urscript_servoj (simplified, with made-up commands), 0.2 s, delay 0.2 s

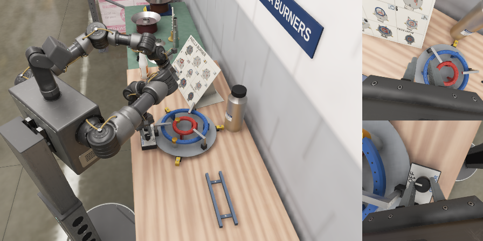R joints 95 -4 -123 104 -70 3 116, 407 -84 968, -5 -25 -97, -98 18 0, 34. L joints 108 -4 -112 63 -55 5 -42, 699 -46 1187, 45 -22 -87, -44 -90 0, 27. Torso joints 875. Base. Camera -252 -913 2138, 53 46 -71, 65 -76 -1
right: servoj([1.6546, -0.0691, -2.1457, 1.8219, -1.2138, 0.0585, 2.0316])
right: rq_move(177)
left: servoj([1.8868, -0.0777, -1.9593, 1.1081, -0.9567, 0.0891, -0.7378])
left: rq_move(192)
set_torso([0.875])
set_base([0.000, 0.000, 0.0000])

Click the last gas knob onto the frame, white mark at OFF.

right: servoj([1.6227, -0.0776, -2.1638, 1.7898, -1.2047, 0.0377, 2.0152])
right: rq_move(255)
set_base([0.000, 0.000, 0.0004])
